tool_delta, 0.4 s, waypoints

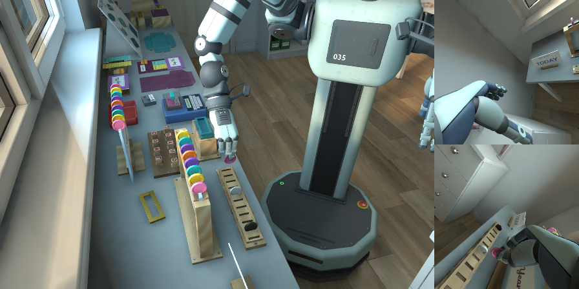R 17 528 634, 1 100 -6, 21 -6 -97, 0, tips 12 34 105, 13 47 106, 5 37 56, -9 34 50. L 340 323 448, 0 100 0, 39 0 92, 81, tips 13 10 103, 18 -89 104, 3 -89 105, -11 -90 102. Base. Camera 1395, -2 62 79, 100 3 0

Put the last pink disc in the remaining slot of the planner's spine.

R475477413500500500501t501509497i501491497m500501499r500501499 L500500500 B500500500
